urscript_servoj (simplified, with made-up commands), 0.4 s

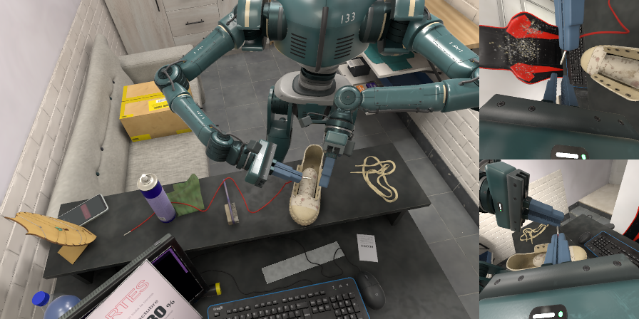R joints 70 44 -78 91 -42 42 -67, 514 -31 153, 8 94 -33, 99 -10 -4, 1. L joints 90 30 -97 118 -147 76 -1, 521 38 153, 79 -16 -60, -59 9 -80, 10. Torso joints 489. Base. Camera 951 -30 785, -59 -19 -79, -20 98 -9
right: servoj([1.2256, 0.7626, -1.3653, 1.5903, -0.7327, 0.7307, -1.1751])
right: rq_move(253)
left: servoj([1.5681, 0.5279, -1.6913, 2.0628, -2.5659, 1.3203, -0.0228])
left: rq_move(232)
set_torso([0.489])
set_base([0.000, 0.000, 0.0000])

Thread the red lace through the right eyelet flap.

right: servoj([1.0763, 0.9123, -1.2998, 1.6147, -0.5328, 0.8221, -1.3429])
right: rq_move(255)
left: servoj([1.5137, 0.6157, -1.5509, 1.8676, -1.9343, 0.9939, -0.3323])
set_torso([0.487])
